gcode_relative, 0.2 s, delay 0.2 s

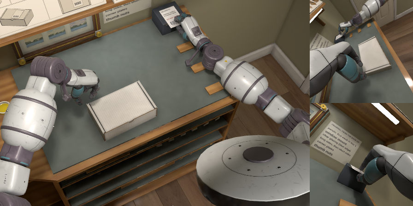R 980 -355 910, 82 0 -58, 58 0 82, 5, tips 22 39 153, 24 76 155, 8 54 93. L 740 173 1006, -1 9 -100, -20 97 10, 12, tips 21 -35 154, 23 -81 155, 8 -54 93. Base. Camera -50 345 2261, 45 -26 -85, -46 -89 3

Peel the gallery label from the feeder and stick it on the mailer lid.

T1 G91 G1 X0.0 Y0.0 Z0.0 A0.0 B0.0 C0.0 S0.0
T1 M100 (thumb) 0.1 2.4 0.0
T1 M100 (index) 0.7 -3.9 0.1
T2 G91 G1 X0.0 Y0.0 Z0.0 A0.0 B0.0 C0.0 S12.0
